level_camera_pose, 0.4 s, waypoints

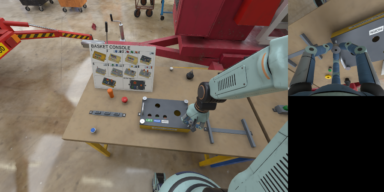R 240 589 249, 2 100 -1, -52 2 85, 19, tips 0 -17 146, 16 9 146, -14 9 146. Base. Camera 701, 0 82 57, 100 0 0
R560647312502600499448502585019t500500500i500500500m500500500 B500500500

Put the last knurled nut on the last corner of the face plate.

R560649312502600499444502583004t500516492i484489490m517487489
